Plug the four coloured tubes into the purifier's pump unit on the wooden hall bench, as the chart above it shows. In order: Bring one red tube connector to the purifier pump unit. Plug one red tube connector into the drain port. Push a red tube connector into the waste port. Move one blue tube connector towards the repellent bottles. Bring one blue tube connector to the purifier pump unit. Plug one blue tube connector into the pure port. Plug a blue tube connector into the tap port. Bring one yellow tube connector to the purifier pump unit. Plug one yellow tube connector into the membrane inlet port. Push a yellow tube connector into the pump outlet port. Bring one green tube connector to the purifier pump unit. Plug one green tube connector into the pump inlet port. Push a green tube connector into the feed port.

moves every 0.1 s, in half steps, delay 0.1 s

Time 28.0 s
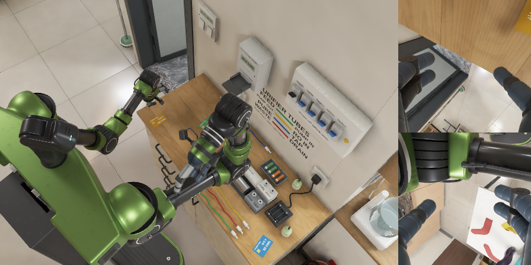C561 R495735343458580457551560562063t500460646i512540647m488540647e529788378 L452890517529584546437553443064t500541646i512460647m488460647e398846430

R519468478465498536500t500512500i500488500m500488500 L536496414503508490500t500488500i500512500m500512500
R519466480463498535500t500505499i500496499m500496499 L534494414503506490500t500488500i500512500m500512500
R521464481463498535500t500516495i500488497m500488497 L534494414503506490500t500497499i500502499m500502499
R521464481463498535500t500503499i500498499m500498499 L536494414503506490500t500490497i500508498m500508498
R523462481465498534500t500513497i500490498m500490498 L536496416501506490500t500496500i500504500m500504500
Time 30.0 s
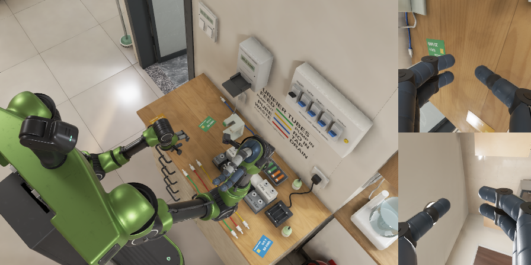C561 R520703334444456430465589472034t500474645i512525647m488525647e518825354 L483887450549577541439564453024t500521645i512480647m488480647e388853404

R541474510463492533500 L534494416498506498500
R543478512463492533500 L533498420498506498500
R543482514463492533500 L530506427496506501500
R544484516463490535500 L526518439493504505500
R544488518465490536500 L521530452491504509500
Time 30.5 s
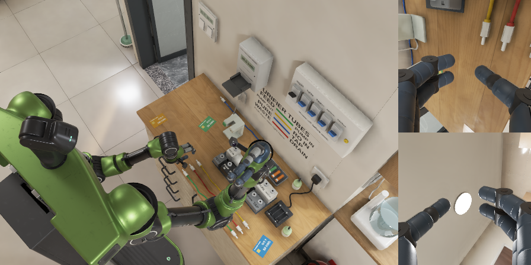C561 R530697336460429442449569449034t500474645i512525647m488525647e514831347 L490887434551577538437564455024t500521645i512480647m488480647e391853402

R546492520465490536500 L515540466490502513500
R543498522465490536500 L509550479488502516500
R543502522465488536500 L503554490488500516500
R545506522465488536500 L499542496490500513500
R545508522467488536500
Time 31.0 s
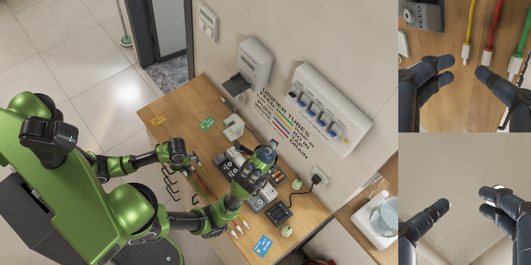C561 R540696341484410460439541432034t500474645i512525647m488525647e510835341 L492896429544584532431554451024t500521645i512480647m488480647e396851403

R545514522467488536500
R543516522469488534500
R532514516478490525500
hold
hold
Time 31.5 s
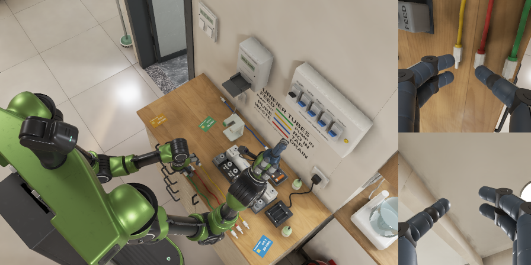C561 R550699345507403478439513422034t500474645i512525647m488525647e509837337 L492898428542586530430552451024t500521645i512480647m488480647e397851403

hold
R496498499
L498498500
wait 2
R492496499
R490496501 L496498499
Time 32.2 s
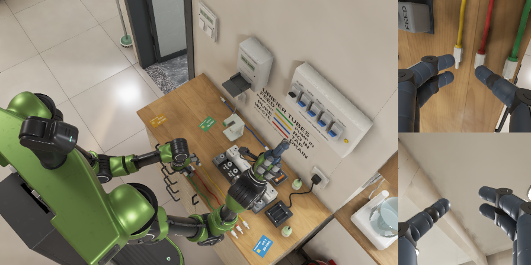C561 R551699345509403480440511421034t500474645i512525647m488525647e509837336 L492898428542586530430552451024t500521646i512480647m488480647e397851403

R490496501
hold
hold
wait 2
R494494499
R494488499e500490500 Le500490500
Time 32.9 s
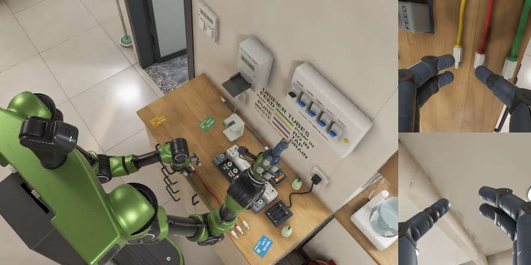C561 R550699345509403480440511421034t500474645i512525647m488525647e509837337 L492898428542586530430552451024t500521645i512480647m488480647e397851403

R494480499e500482500 L498500500e500482500
R496472499e498474500 Le500472500
R496464499e498466500 L496502499e498464500
R496458499e498458500 Le498458500
R494450499e498452500 Le500452500
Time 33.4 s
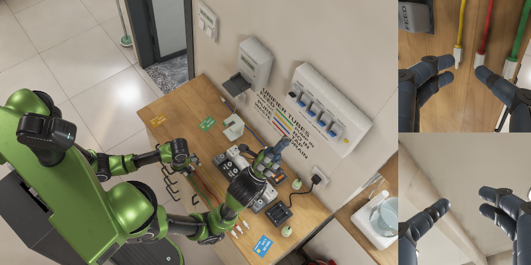C561 R550693345509403480440511421034t500474645i512525647m488525647e509832337 L492898428542586530430552451024t500521645i512480647m488480647e397846403

R494446499e498448500 Le500448500
R494444499e500446500 Le502444500
R496444501e500444500 Le504444501
R496444501e498446500 Le504444503
R496446501e500448500 Le506446503
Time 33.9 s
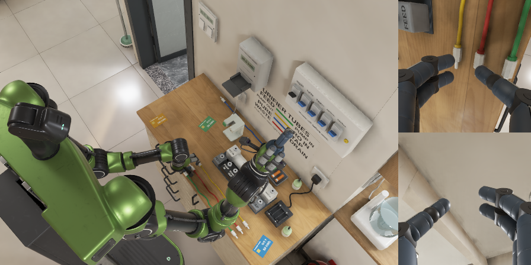C561 R550683345509403480440511421034t500474645i512525647m488525647e509821337 L492898428542586530430552450024t500521645i512480647m488480647e397835403

R494450499e500450500 Le506448503
R494454499e500456500 L496496499e506454503
R494462499e500464500 Le506462503
R494470499e500472500 Le506470503
R496478499e500480500
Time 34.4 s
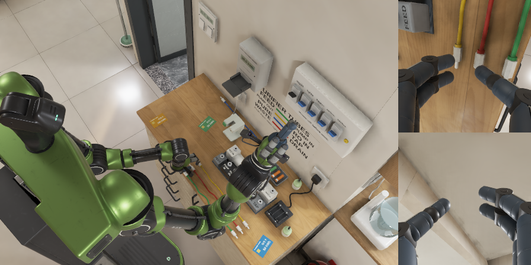C561 R550675345509403480440511421034t500474645i512525647m488525647e509813337 L492898428542586530430552450024t500521645i512480647m488480647e397827403

hold
hold
hold
hold
L500504502490502511500
L502508502483502524500
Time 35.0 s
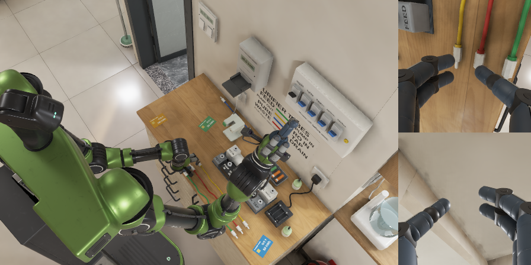C561 R550673345509403480440511421034t500474645i512525647m488525647e509811336 L492898428541586529429550450024t500521646i512480647m488480647e398825404

R494498501 L504512503475500533500
L504514503473500539500
L502514502470500540500
L502514502473502539500
L502516502473500537500
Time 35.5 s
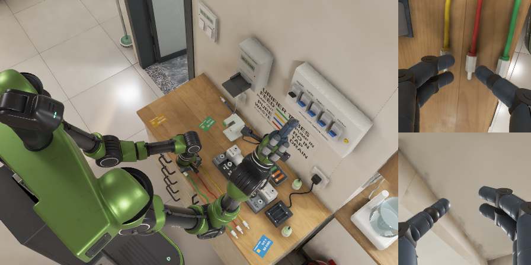C561 R550673346509403480440511421034t500474645i512525647m488525647e509811337 L493902428518598513420522444024t500521646i512480647m488480647e417818410

L502518502475500533500
L500524502483500524500
L496528501490500515500
L494522499
L494512499
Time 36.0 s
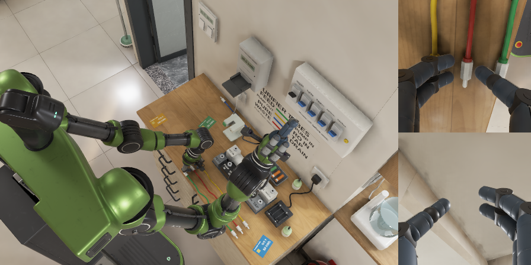C561 R550673346509403480440511421034t500474645i512525647m488525647e509811337 L493907429502600501418503443024t500521645i512480647m488480647e437803417

hold
R494498499
hold
Lt500502501
Lt500498501i500504500m500504500
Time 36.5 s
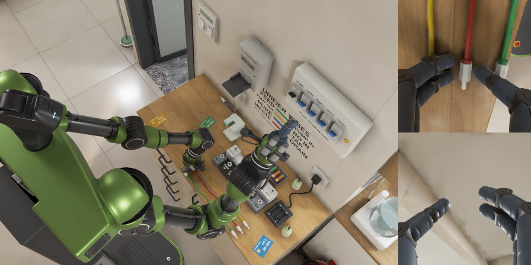C561 R550673345509403480440511421034t500474645i512525647m488525647e508812337 L493907429502600501418502443023t500520645i512480647m488480647e439801418

L494502499t500496501i500505500m500505500
L492504499i500505500m500505500
Lt500495500i500505500m500505500
L494504501t500494500i500505500m500505500
Lt500494500i500505500m500505500
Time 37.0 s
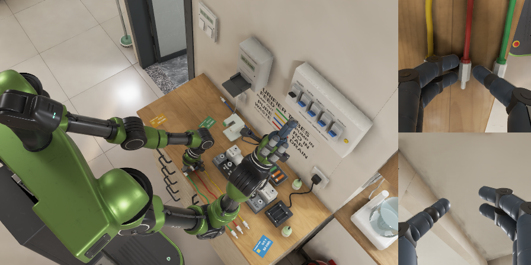C561 R550673345509403480440511421034t500474645i512525647m488525647e508812337 L493907428501600501418502443013t500517646i512486647m488486647e438802418

Lt500494500i500505500m500505500
Lt500494497i500504498m500504498
Lt500484493i500511495m500511495
Lt500476487i500518491m500517491
Lt500475486i500520490m500520490
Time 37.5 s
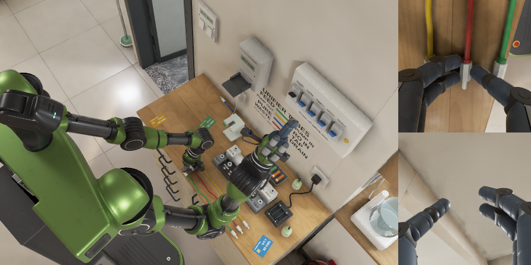C561 R550673345509403480440511421034t500474645i512525647m488525647e509812337 L493907428502600501418502443008t500514645i512488647m488489646e438802418

Lt500476487
hold
R496498499 Lt500477488
R505506505497494506500 L496496499505500493500
R515514508494488511500 L494490499510500485500
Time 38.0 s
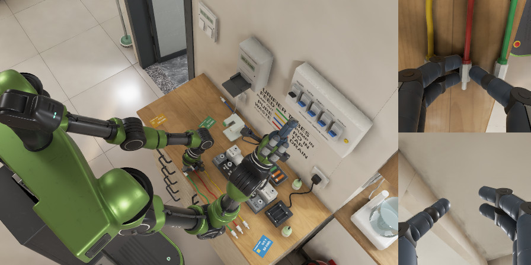C561 R550673345510403480440510421034t500474645i512525647m488525647e509812336 L493907429503600502418503443008t500513644i512488646m488489646e436803417

R521518509492484515500 L492484497515500478500
R525524511491480519500 L490476497520500472500
R530532514489474525500 L488470496523500467500
R537544521488470529500 L490466497525500461500
R541554528486468532500 L490464497528500459500
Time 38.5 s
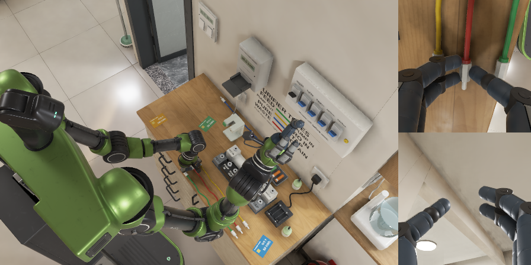C561 R557679348526404489452497412034t500474645i512525647m488525647e506814334 L492903429521597514421525445008t500513644i512488646m488489646e415819409

R538560531485468534500 L493464495530500458500
R534564535485468534500 L492464497530500458500
R529568536485468534500 L493464495530500456500
R525572538483468534500 L494464497530500456500
R521578537483468534500 L495464495530500456500
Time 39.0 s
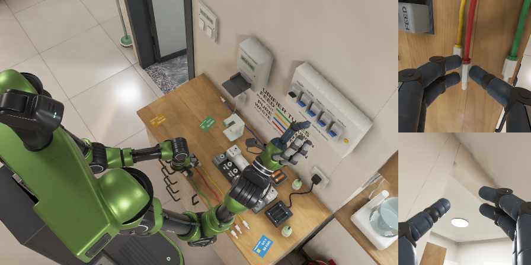C561 R565693356548413506475480405034t500474645i512525647m488525647e500817330 L492896428547582533433557453008t500513644i512488646m488489646e394826402

R517582537483468534500 L494466497530500458500
R513586538485468536500 L495466495528500457500
R509588538485468536500 L494466497528500457500
R503592539483470536500 L495468495528500455500
R497596538483470536500 L495468495530500456500
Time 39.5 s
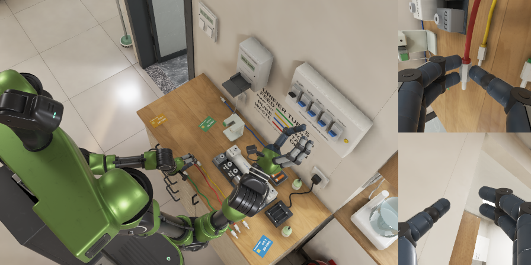C561 R569710364564428527502467406034t500474645i512525647m488525647e493821328 L492889428567557547453582467008t500513644i512488646m488489646e378828399

R491598539483470536500 L497468495530500456500
R487600537485470536500 L496468497530500458500
R481602536485470536500 L496468497530500458500
R477604533483472536500 L496466497528502457500t500478489i500521490m500520490
R471606532483472536500 L497458494522504459500
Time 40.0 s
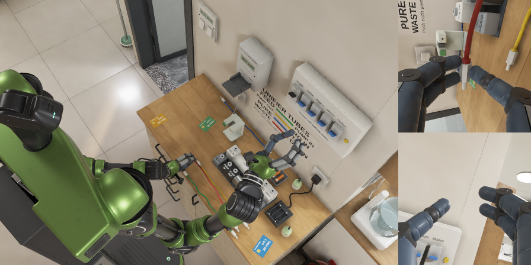C561 R567731372572449548530461413034t500474645i512525647m488525647e484824326 L492882428579525556480597486008t500513644i512488646m488489646e369828399

R465608532483472538500 L499440494511506461500
R458608529483470538500 L499418492497508465500
R452608528485472538500 L503392492482512469500
R448608525483472538500 L503374490470516472500
R442608522483472538500 L505360491463518473500
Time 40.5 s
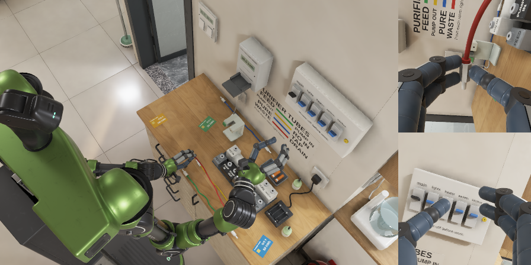C561 R560754378571475566556463426034t500474645i512525647m488525647e473826325 L493865426586508551502599483008t500513644i512488646m488489646e360827398

R437608520483472538500 L507358491461518475500
R433608517483472538500 L513360494461520475500
R427606514483472538500 L527372506459520474500
R422604512483472538500 L547390523459520474500
R418602509483472538500 L569406542459520474500
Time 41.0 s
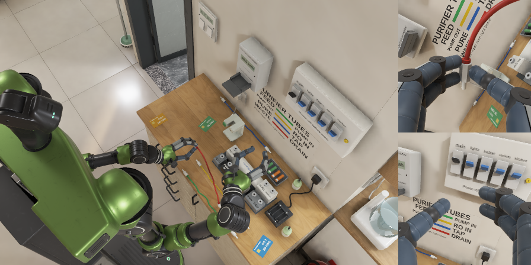C561 R547776382560500580577473442034t500474645i512525647m488525647e461828324 L498840426592505538513589455008t500513644i512488646m488489646e359826395

R412600506483472538500 L585422558459520474500
R409598504483472538500 L596432568459520474500
R403596501483470538500 L601436574459520474500
R417578499486476530500 L586446564466518479500
R444550498491484519500 L553464542478512487500
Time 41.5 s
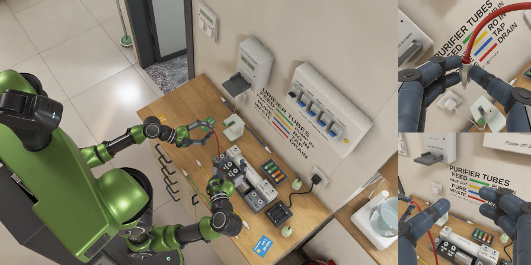C561 R529796383541523588591489460034t500474645i512525647m488525647e449828324 L516826439597498525519570431008t500513644i512488646m488489646e381828401

R470522498495492509500 L524482519
hold
hold
hold
L498498500
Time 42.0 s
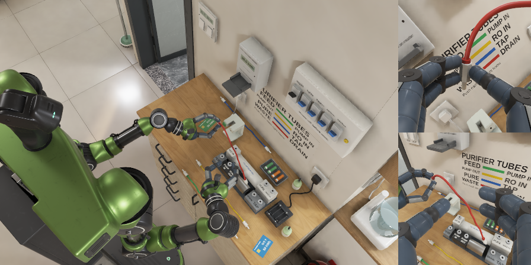C561 R525799383537527589593492463034t500474645i512525647m488525647e447827324 L519824441597497522519566427008t500513644i512488646m488489646e385827404

hold
hold
R500500500
R500500500
R500500500 Lt500479490i500521489m500521489
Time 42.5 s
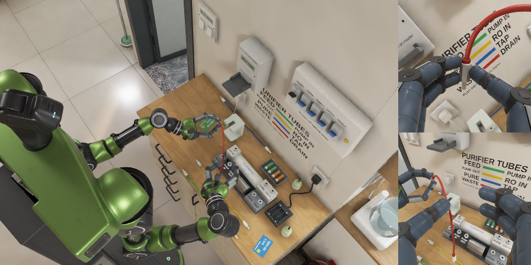C561 R526800383537527589593492464034t500474645i512525647m488525647e447827324 L520824441597497522519566427008t500513644i512488646m488489646e385827404

hold
hold
hold
hold
R498500500
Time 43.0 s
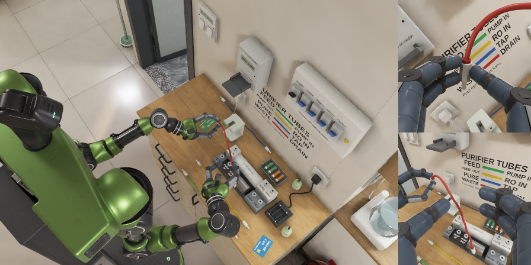C561 R526800383537527589593492464034t500474645i512525647m488525647e447827324 L520824441597497522519566427008t500514644i512489646m488489646e385827404

R498502500
R498508500e502510500 Le502510500
R496512497e502516500
R496516497e502522500 Le504520503
R496518497e502524500 Le504522503
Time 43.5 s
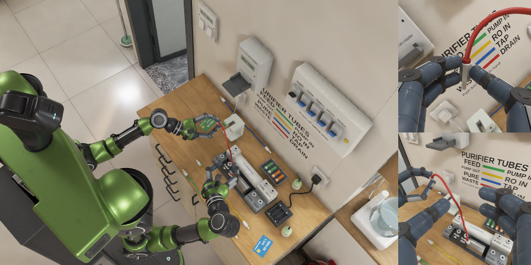C561 R526802383537527589593492463034t500474645i512525647m488525647e447829324 L520824441597497522519566427008t500514644i512489646m488489646e386829404

R498524500e502526500 L498496498e506526503
R498528500e502530500 Le506530503
R498532500e502534500 Le508534503
R496536499e502538500 Le509536505
R496540499e500542500 Le509540505
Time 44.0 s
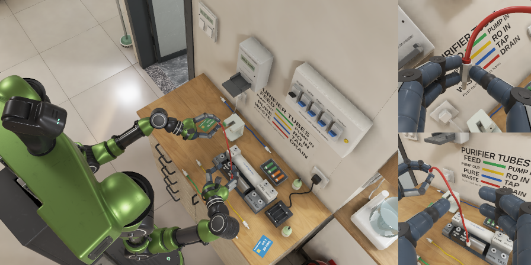C561 R526807383537527589593492463034t500474645i512525647m488525647e447835324 L520824441597497522519566427008t500514644i512489646m488489646e387835404

R496544499e500546500 Le511544506
R498546500e502548500 Le513546506
R498548498e502552500 L498496500e515548508
R498552498e502554500 Le517550508
R498554498e500556500 Le519552511
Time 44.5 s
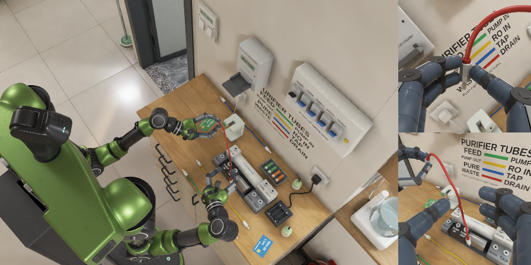C561 R526817383537527589593492463034t500474645i512525647m488525647e447845324 L520824441597497522519566427008t500514644i512489646m488489646e389844406

R498556500e500556500 Le521552511
R496558499e498556500 L496498499e521552511
R496560499e498556500 Le523552511
R496562499e498556500 Le525552511
R498562500e498558500 Le524550513
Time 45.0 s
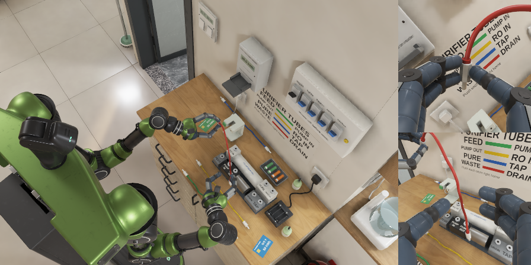C561 R526829383537527589593492464034t500474645i512525647m488525647e447856324 L520824441597497522519566427008t500514644i512489646m488489646e394854408

R498562500e498556500 Le526550514
R498560500e498556500 Le528548514
R498556498e500556500 Le528548514
R496554497e500556500 Le530546514
R496554497e502556500 Le530546514
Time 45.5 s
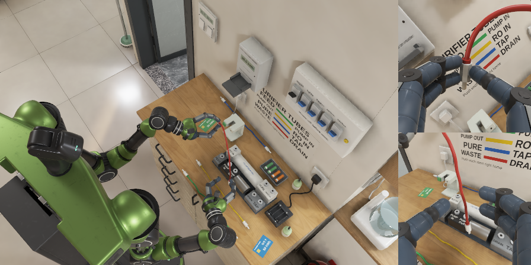C561 R526841383537527589593492463034t500474645i512525647m488525647e446867324 L520824441597497522519566427008t500514644i512489646m488489646e399864410

R496556499e500556500 Le532546516
R498556500e500558500 Le532544516
R498554500e502556500 Le534544517
R498552500e502556500 Le534542517
R498552500e504556501 Le536540517
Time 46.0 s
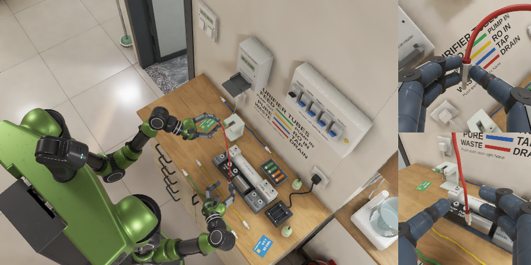C561 R526852383537527589593492463034t500474645i512525647m488525647e446878324 L520824441597497522519566427008t500514644i512489646m488489646e406873414

R498550500e504556501 Le536540517
R498548500e506556501 Le536538519
R496544499e508556501 L498500500e536538519
R496540499e506552501 Le534534517
R496536499e504544501 Le530528514
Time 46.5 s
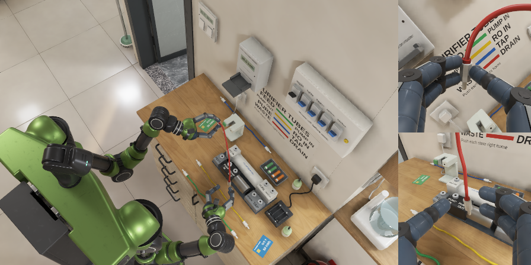C561 R526862383537527589593492464034t500474645i512525647m488525647e447889324 L520824441597497522519566427008t500514644i512489646m488489646e413880417

R498532500e504538501 Le525522511
R498530498e502532500 Le521518511
R498526498e502528500 Le517516508
R498522500e500522500
R498516500e500518500
